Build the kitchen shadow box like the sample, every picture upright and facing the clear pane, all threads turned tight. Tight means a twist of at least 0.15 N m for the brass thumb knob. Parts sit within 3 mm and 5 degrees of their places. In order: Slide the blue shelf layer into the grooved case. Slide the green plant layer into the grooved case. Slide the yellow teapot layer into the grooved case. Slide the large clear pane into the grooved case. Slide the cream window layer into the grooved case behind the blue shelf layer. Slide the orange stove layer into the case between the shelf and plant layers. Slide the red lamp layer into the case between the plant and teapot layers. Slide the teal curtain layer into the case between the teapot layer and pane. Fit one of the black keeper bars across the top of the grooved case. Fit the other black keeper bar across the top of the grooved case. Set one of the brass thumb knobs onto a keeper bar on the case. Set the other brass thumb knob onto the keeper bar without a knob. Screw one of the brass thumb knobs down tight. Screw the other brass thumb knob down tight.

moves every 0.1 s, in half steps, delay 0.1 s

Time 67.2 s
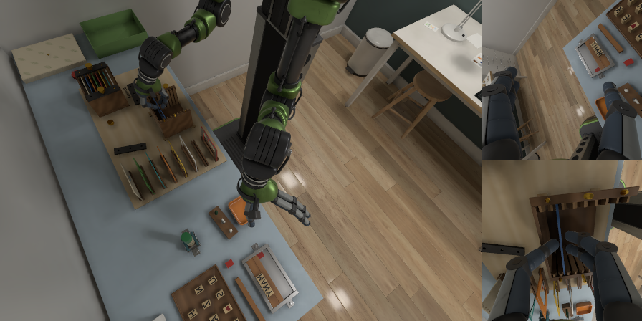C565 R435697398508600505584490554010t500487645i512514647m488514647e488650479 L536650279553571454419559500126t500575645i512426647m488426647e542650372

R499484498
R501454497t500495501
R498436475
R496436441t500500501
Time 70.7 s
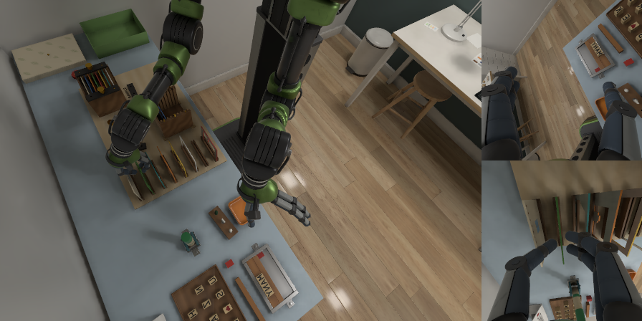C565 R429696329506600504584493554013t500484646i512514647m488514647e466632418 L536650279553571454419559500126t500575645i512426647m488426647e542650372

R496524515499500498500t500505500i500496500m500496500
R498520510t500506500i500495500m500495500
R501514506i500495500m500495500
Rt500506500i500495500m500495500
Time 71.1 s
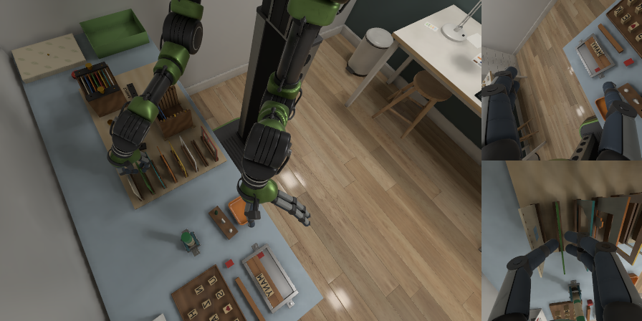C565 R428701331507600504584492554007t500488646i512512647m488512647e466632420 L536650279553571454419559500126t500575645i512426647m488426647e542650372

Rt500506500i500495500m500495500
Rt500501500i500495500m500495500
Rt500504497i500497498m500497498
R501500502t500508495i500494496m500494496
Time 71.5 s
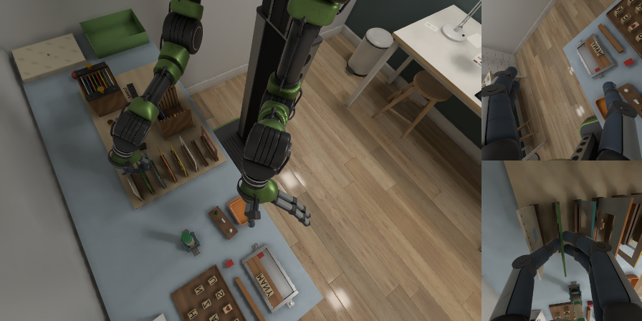C565 R428702331507600504584492554000t500491647i512508648m488508648e466632419 L536650279553571454419559500126t500575645i512426647m488426647e542650372

Rt500512494i500493496m500493496
hold
R501492502
R500470504
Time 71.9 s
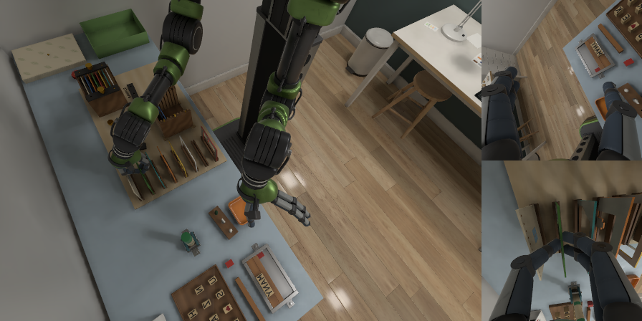C565 R428702331507600504584492554000t500492645i512508646m488508646e466632419 L536650279553571454419559500126t500575645i512426647m488426647e542650372

R500440504
R500410504
R502390506
R504380515
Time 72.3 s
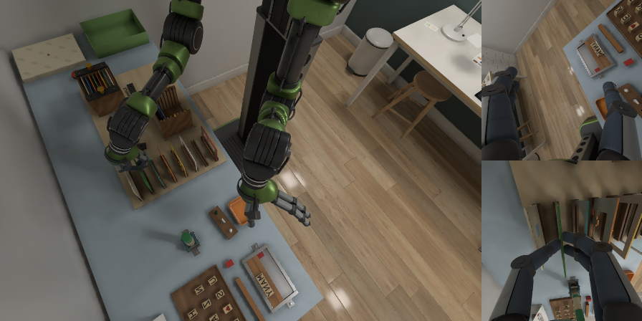C565 R427693331507600504584492554000t500492645i512508646m488508646e466633420 L536650279553571454419559500126t500575645i512426647m488426647e542650372

R507382532
R511396556503500501500
R517414582
R522442602505500502500
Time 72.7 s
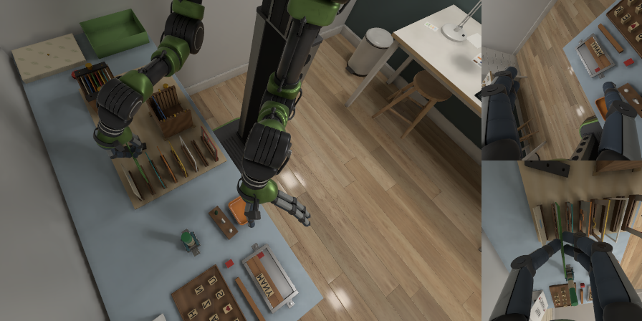C565 R428673335506600504584492554000t500492645i512508646m488508646e467635423 L536650279553571454419559500126t500575645i512426647m488426647e542650372

R523466616505500502500
R525486624505500502500
R526498626505500502500
R526504628505500502500
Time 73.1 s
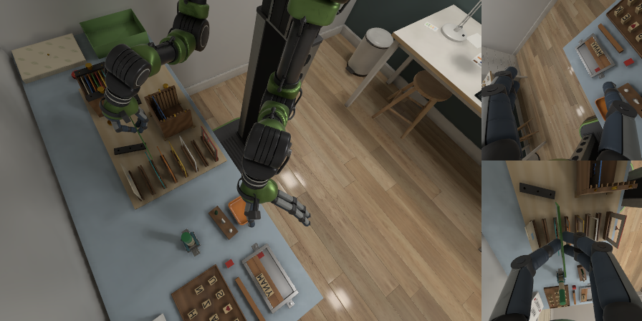C565 R432665354505600506584493554000t500492645i512508646m488508646e471642436 L536650279553571454419559500126t500575645i512426647m488426647e542650372

R526504628507500501500
R526504626505500502500
R525504624505500502500
R524504622505500502500
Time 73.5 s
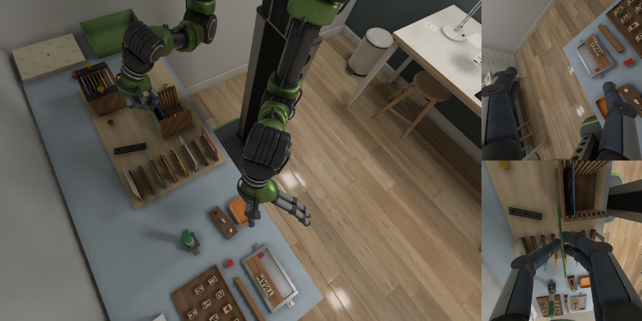C565 R437666376504600508584493553000t500492645i512508646m488508646e477648453 L536650279553571454419559500126t500575645i512426647m488426647e542650372

R523502614505500502500
R520502594
R514502568
R508508540
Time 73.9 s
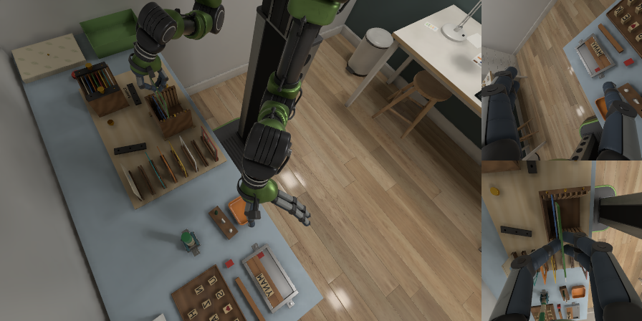C565 R441667396502599510584493553000t500492645i512508646m488508646e483650470 L536650279553571454419559500126t500575645i512426647m488426647e542650372

R503514518
R502516506502500499500
R501514502
R503510501
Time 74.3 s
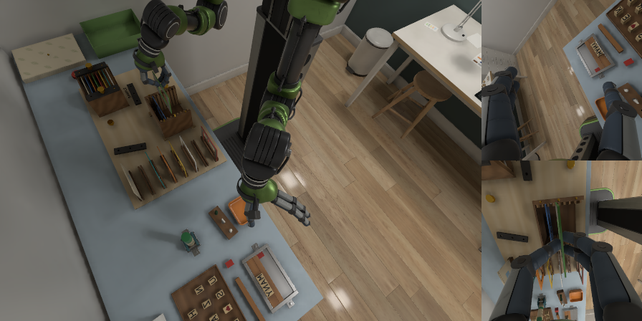C565 R442669400502599511584492553000t500492645i512508646m488508646e485650475 L536650279553571454419559500126t500575645i512426647m488426647e542650372

hold
R501502502
hold
hold
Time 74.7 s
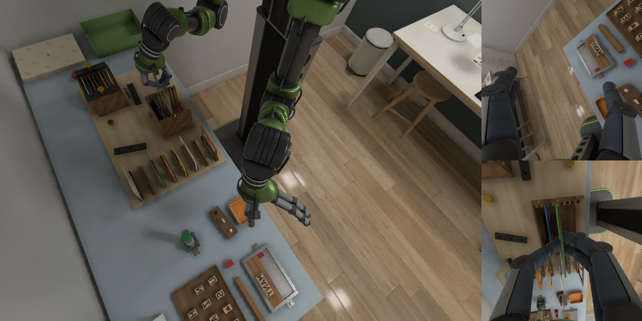C565 R442670400503599512584492553000t500492645i512508646m488508646e485650475 L536650279553571454419559500126t500575645i512426647m488426647e542650372

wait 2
R501504502502500499500
R498510501504502498500
R498516501
R500516500501500497500
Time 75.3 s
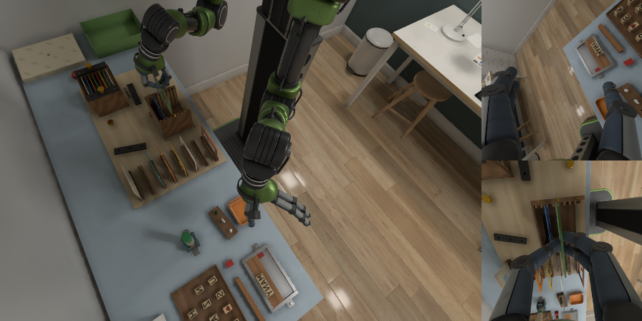C565 R442671400503599513585490553000t500492645i512508646m488508646e485650475 L536650279553571454419559500126t500575645i512426647m488426647e542650372

R502516499
R504514498
R504514498t500509496i500492497m500492497
R503516501
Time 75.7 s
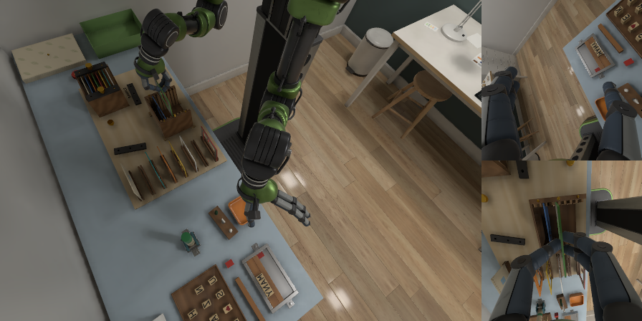C565 R442674399504599513584489553000t500492645i512508646m488508646e485650475 L536650279553571454419559500126t500575645i512426647m488426647e542650372

R499520507495500498500
R495528513491500495500
R494538516488500492500
R494550516489500494500
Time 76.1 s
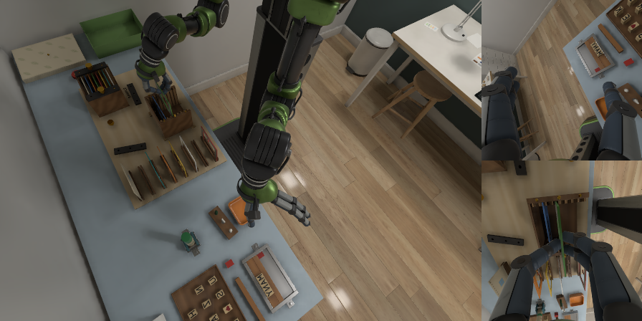C565 R441678400506599510584489553000t500492645i512508646m488508646e486650478 L536650279553571454419559500126t500575645i512426647m488426647e542650372

R496564510
R498576505
R501572502
R501560502
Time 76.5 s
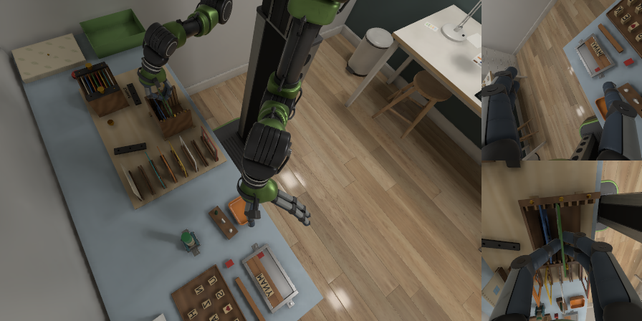C565 R441690401508599506584490554000t500492645i512508646m488508646e489650483 L536650279553571454419559500126t500575645i512426647m488426647e542650372

R501542502
R502530504
R502518504
hold
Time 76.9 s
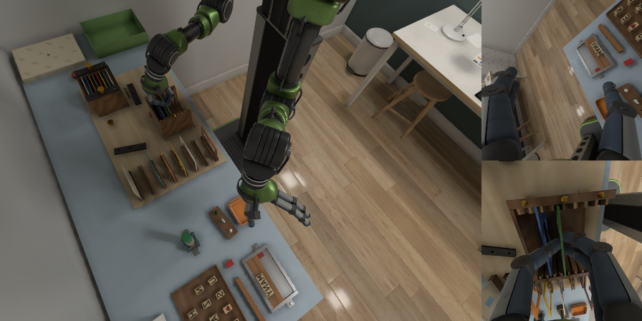C565 R441698401508599506584490554000t500492645i512508646m488508646e490649484 L536650279553571454419559500126t500575645i512426647m488426647e542650372

hold
hold
R501498502
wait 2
R501498502499500498500t500504498i500496498m500496498
Rt500499500i500499500m500499500
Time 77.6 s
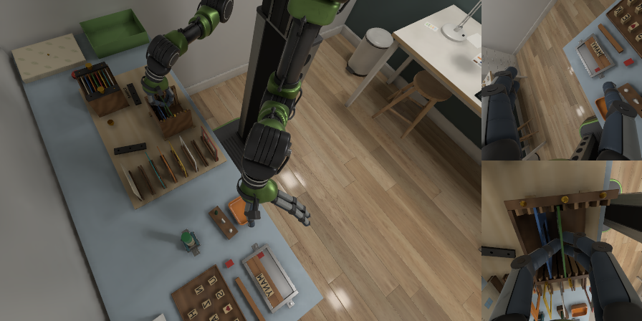C565 R441698402508599506584490554000t500492645i512508646m488508646e490649484 L536650279553571454419559500126t500575645i512426647m488426647e542650372

Rt500499500i500502500m500502500
Rt500498500i500503500m500503500
R501500502t500497500i500504500m500504500
Rt500495500i500505500m500505500
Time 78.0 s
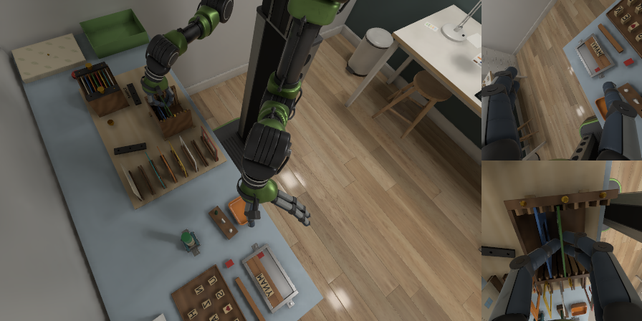C565 R441698401509599506584489554002t500490645i512509646m488509647e490649484 L536650279553571454419559500126t500575645i512426647m488426647e542650372

hold
Rt500496500
Rt500496501
Rt500496501
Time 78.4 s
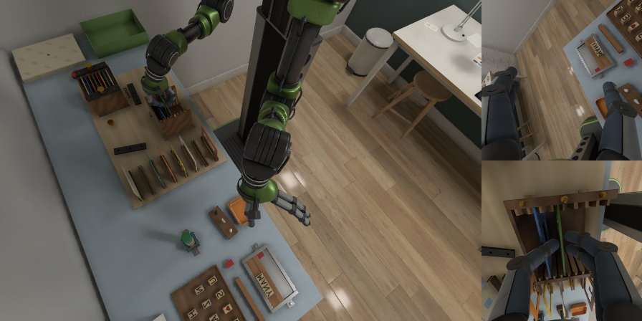C565 R441698402509599506584489554010t500487645i512514646m488514647e490649484 L536650279553571454419559500126t500575645i512426647m488426647e542650372

R500484500t500495501
R501454497
R508434479t500496501
R518432446t500500501
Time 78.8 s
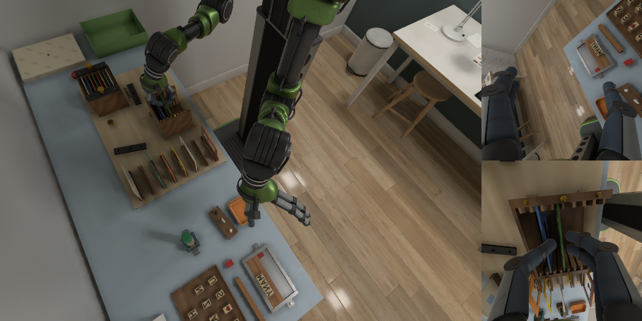C565 R441695401509599506584489554014t500483645i512514647m488514647e490649484 L536650279553571454419559500126t500575645i512426647m488426647e542650372

R529448416499500503500t500502500
R537472393
R539490383
R541500378
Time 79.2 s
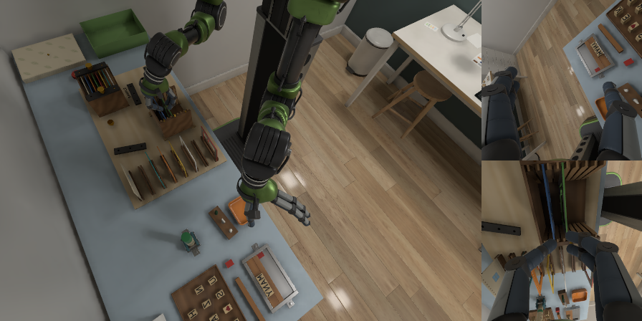C565 R446686386508600506584491554013t500484646i512514647m488514647e484650474 L536650279553571454419559500126t500575645i512426647m488426647e542650372

R541502378498500501500
R542504380
R541510382496500502500
R537518388
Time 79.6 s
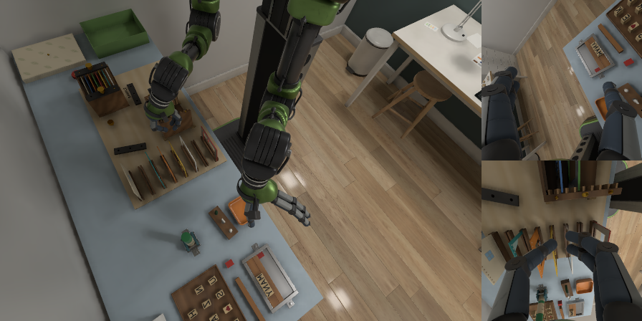C565 R452687364507600506584491554013t500484646i512514647m488514647e480649455 L536650279553571454419559500126t500575645i512426647m488426647e542650372

R532526408
R521534437
R512534467
R505530487
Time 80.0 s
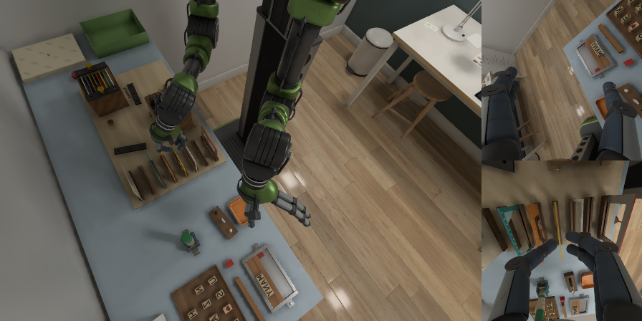C565 R458692348506600505584492554013t500484646i512514647m488514647e480645441 L536650279553571454419559500126t500575645i512426647m488426647e542650372

R502520499
R502514504
hold
R501504502
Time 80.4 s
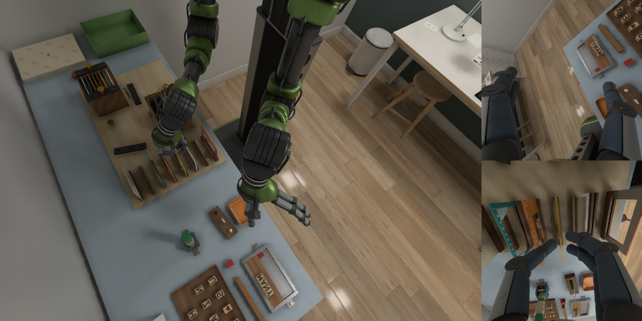C565 R458696347507600505584492554013t500484646i512514647m488514647e480645440 L536650279553571454419559500126t500575645i512426647m488426647e542650372

hold
hold
hold
R495508509
R493518514
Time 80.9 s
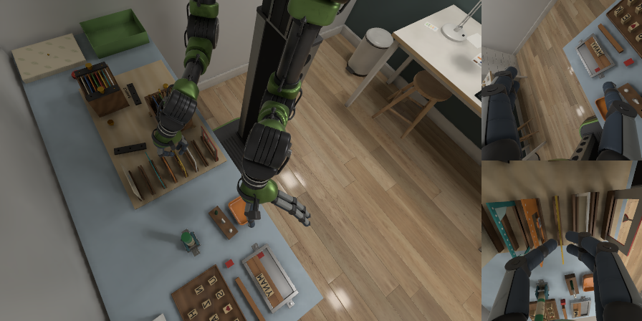C565 R458696347507600504584492554013t500484646i512514647m488514647e480645440 L536650279553571454419559500126t500575645i512426647m488426647e542650372

R492526517
R495524513t500505500i500496500m500496500
R497520508i500495500m500495500
R498514505t500505500m500495500
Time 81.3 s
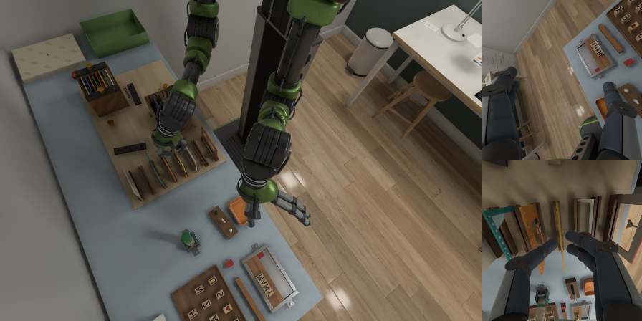C565 R457700349507600505584492554012t500485646i512514647m488514647e479645442 L536650279553571454419559500126t500575645i512426647m488426647e542650372

Rt500506500i500495500m500495500
R501502502t500506500i500495500m500495500
Ri500495500m500495500
Rt500503499i500498499m500498499
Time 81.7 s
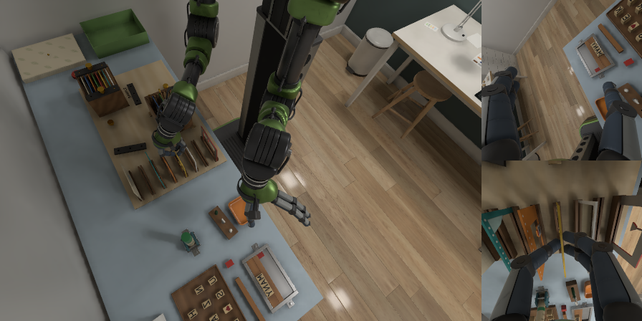C565 R456702349507600504584492554000t500491646i512509647m488509647e479645442 L536650279553571454419559500126t500575645i512426647m488426647e542650372

Rt500507496i500495497m500495497
R501496502t500511494i500492496m500492496
R501468502i500492496m500491496
R501434502t500511495i500491496
R500400504t500510495m500490496
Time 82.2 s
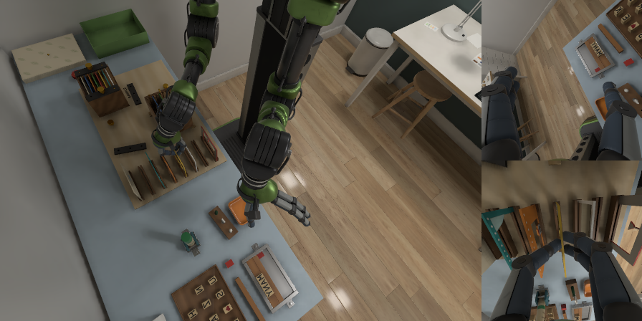C565 R456699349507600504584492554000t500493645i512508646m488508647e479645442 L536650279553571454419559500126t500575645i512426647m488426647e542650372

R499382509
R497374523
R494376542
R489396572503500501500
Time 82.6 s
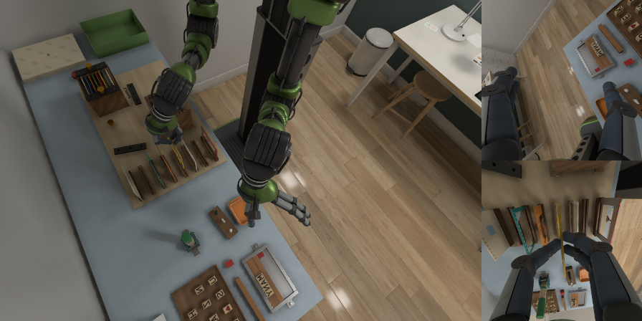C565 R456679351506600504584492554000t500493645i512508646m488508647e479645441 L536650279553571454419559500126t500575645i512426647m488426647e542650372

R485422598505500502500
R482454621506500504500
R480478630506500504500
R480494637508500503500
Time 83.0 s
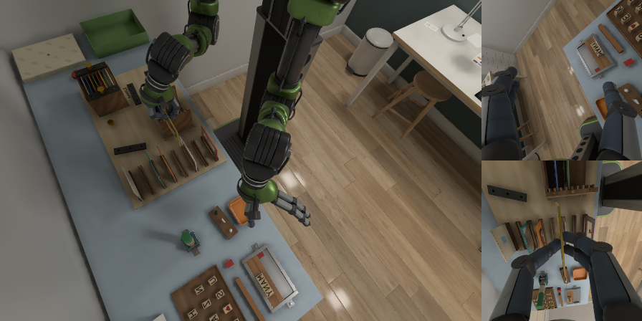C565 R454667365505600505584493554000t500493645i512508646m488508647e479647448 L536650279553571454419559500126t500575645i512426647m488426647e542650372

R479502635508500503500
R480504632506500504500
R480506626506500504500
R484504605
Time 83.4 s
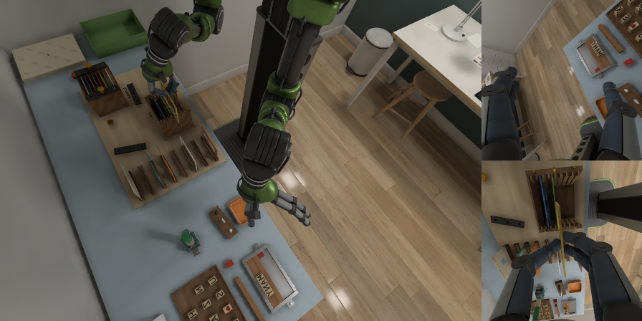C565 R450666391503600509584493553000t500493645i512508646m488508647e482650467 L536650279553571454419559500126t500575645i512426647m488426647e542650372

R489504576505500502500
R495508544
R498514520
R501516506
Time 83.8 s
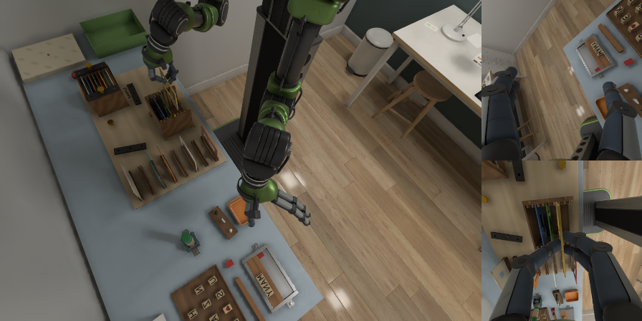C565 R448667403502599511584492553000t500493645i512508646m488508647e486650479 L536650280553571454419559500126t500575645i512426647m488426647e542650372

R501514502
R501508502
R502504504
R502502504
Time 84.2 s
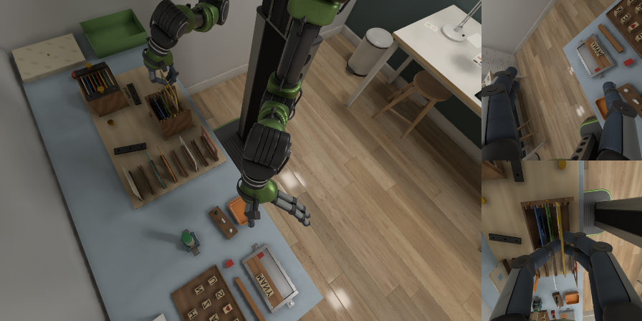C565 R448670404502599512584492553000t500493645i512508646m488508647e486650481 L536650279553571454419559500126t500575645i512426647m488426647e542650372

hold
hold
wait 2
R500506500
R500512500501498497500
